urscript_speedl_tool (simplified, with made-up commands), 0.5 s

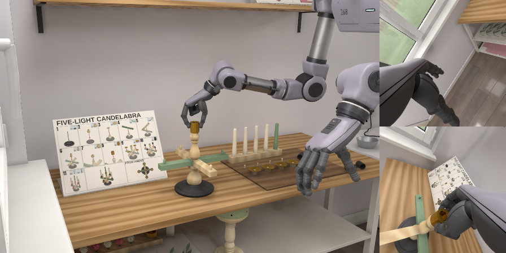R 21 354 1353, 1 100 -1, -98 1 21, 28, tips 14 25 124, 22 68 125, 5 67 125, -12 43 56, -28 40 51. L 296 314 730, 18 97 -14, 98 -16 13, 96, tips 15 12 123, 26 -105 124, 5 -106 125, -16 -106 122, -40 -102 103. Base. Camera 618, 0 26 97, 100 0 0

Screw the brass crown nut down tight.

right: speedl(in_tool([0.001, 0.000, 0.000, 0.00, 0.00, 1.12]), a=5)
right: rq_move(216)
right: set_thumb([-0.005, -0.047, 0.016])
right: set_index([0.002, 0.028, 0.008])
right: set_middle([0.000, 0.022, 0.007])
right: set_ring([0.000, 0.000, 0.000])
right: set_little([0.000, 0.000, 0.000])
left: speedl(in_tool([0.000, 0.000, 0.000, 0.00, 0.00, 0.00]), a=5)
left: rq_move(0)
left: set_thumb([0.000, 0.000, 0.000])
left: set_index([0.000, 0.000, 0.000])
left: set_middle([0.000, 0.000, 0.000])
left: set_ring([0.000, 0.000, 0.000])
left: set_little([0.000, 0.000, 0.000])
set_base([0.000, 0.000, 0.000])
